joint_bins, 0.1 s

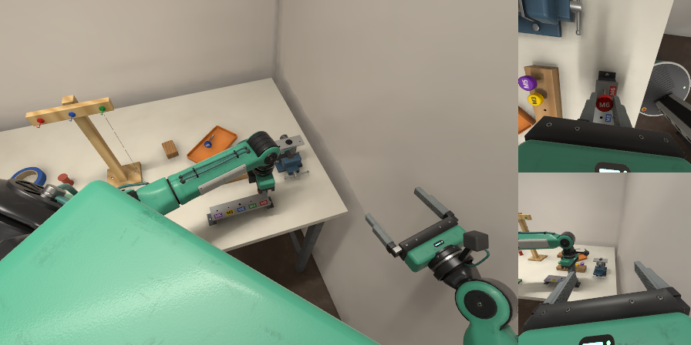R joints -4 21 -17 124 62 -39 128, 505 -70 340, 60 78 -16, 79 -57 23, 110. L joints 19 30 -33 91 35 -92 163, 537 269 90, 0 0 -100, -72 -70 0, 29. Torso joints 872. Camera 119 37 853, 50 29 -81, 50 -86 0

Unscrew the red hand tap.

128 128 128 128 128 128 128 255 129 129 127 128 129 129 123 90 128
